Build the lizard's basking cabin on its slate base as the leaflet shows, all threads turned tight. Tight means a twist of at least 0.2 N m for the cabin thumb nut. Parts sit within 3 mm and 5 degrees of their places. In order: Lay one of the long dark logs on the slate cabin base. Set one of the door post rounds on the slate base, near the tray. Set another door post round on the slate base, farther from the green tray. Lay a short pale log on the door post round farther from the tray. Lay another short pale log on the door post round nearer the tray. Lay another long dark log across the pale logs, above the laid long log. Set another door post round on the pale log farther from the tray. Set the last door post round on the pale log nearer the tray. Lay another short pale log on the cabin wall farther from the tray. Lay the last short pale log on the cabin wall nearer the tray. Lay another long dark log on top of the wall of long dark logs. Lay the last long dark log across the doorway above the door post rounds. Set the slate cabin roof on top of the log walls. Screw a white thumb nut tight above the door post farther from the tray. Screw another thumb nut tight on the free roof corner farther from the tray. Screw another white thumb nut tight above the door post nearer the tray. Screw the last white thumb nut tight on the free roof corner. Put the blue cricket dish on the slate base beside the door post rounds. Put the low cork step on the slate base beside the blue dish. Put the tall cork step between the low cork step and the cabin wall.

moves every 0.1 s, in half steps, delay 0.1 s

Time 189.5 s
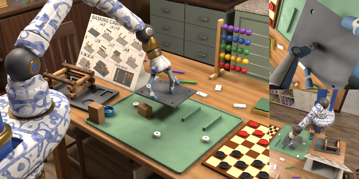C529 R524683574538587469434549557090t500500647i573518636m420522636e439579583

R400480549501498502500i427495452m579491453e415470513
R399480552501498502500t500502499m581491451e414476511
R399480552501498502500t500501500i426495455m580491455
R400482549500498503500t500503498i429495453m580490454
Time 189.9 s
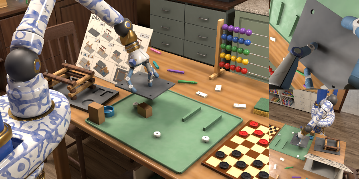C529 R503679584539587470433549556090t500501647i573518636m420522637e421572586

R400482549500498503500t500501499i426495455m581491454
R399480552501496502500t500502499i428495455
R401480551t500501500m580491455e422484488
R400480549501498502500i427495451m581491451
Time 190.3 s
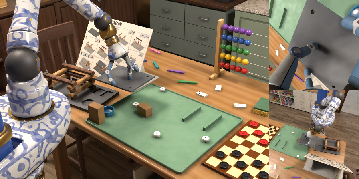C529 R483675595539587471432548555090t500501647i573518636m420522637e405568585

R401482551500496500500t500502500
R398480551t500503498m580491451
R400480549501498502500m581491455
R401480551501498502500i427495452m581491454e446494480
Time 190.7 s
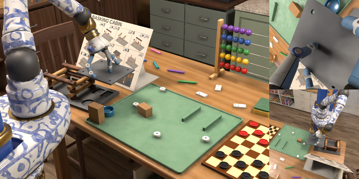C529 R462672605540587472431549553091t500501647i573518636m420522637e390566582

R401482551501496502500m580490454e448498484
R399482552t500501500i426495455m580491455e454500485
R401482551501498502500t500500501i429495453m580490454e458504487
R403486550i426495455m581491452e461508491
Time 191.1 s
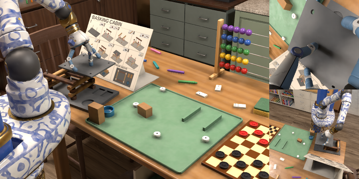C529 R441668615541587474430548552091t500502646i573518636m420522636e379565578

R406492547501498502500t500501499i428495455m579491453e465512496
R420502540t500500499m580491455e470516503
R440518530501498502500t500499500i426495451m580491451
R463528520t500499501m580491452
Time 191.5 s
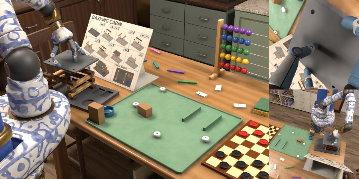C529 R423668624541588474429548552091t500502646i573518636m420522636e371568578

R484528509i427495452m580491451
R496520501t500500501i427495451m581491454
R500508500t500499500i427495452
Rm581491451
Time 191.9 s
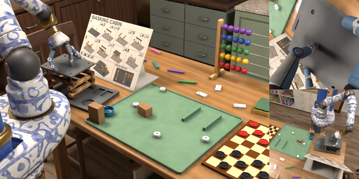C529 R420674626541588474429548551091t500502647i573518636m420522636e369572580

R500496500t500498500i426495455m580490453
Ri428495453m582491454
Ri426495455m582491453
Rt500499501i428495455m580491455
Rm581491451
